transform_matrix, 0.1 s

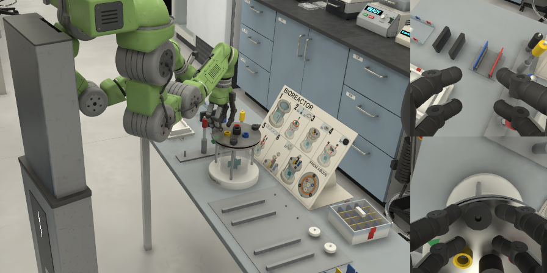R 502 36 193, 0 -1 -100, 96 26 0, 31, tips 18 -24 147, 18 24 146, -18 21 146, -18 -22 146. L 535 225 247, 64 17 -75, 25 -97 0, 32, tips 18 24 147, 18 -24 147, -18 -25 147, -18 24 147. Base. Camera -481 -1223 1033, 51 71 -49, 82 -57 3
right matrix: -0.262 0.965 -0.002 0.502 0.965 0.262 -0.010 0.036 -0.009 -0.005 -1.000 0.193; gripper: 0.031; thumb: 0.018 -0.024 0.147; index: 0.018 0.024 0.146; middle: -0.018 0.021 0.146; ring: -0.018 -0.022 0.146
left matrix: 0.729 0.251 0.637 0.535 0.187 -0.968 0.168 0.225 0.659 -0.004 -0.752 0.247; gripper: 0.032; thumb: 0.018 0.024 0.147; index: 0.018 -0.024 0.147; middle: -0.018 -0.025 0.147; ring: -0.018 0.024 0.147
base: 0.000 0.000 0.000

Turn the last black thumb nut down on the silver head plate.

right matrix: -0.697 0.717 0.002 0.508 0.717 0.697 -0.001 0.040 -0.002 0.000 -1.000 0.193; middle: -0.018 0.024 0.147; ring: -0.018 -0.023 0.147
left matrix: 0.729 0.251 0.637 0.535 0.186 -0.968 0.169 0.225 0.659 -0.004 -0.752 0.247; middle: -0.018 -0.024 0.147
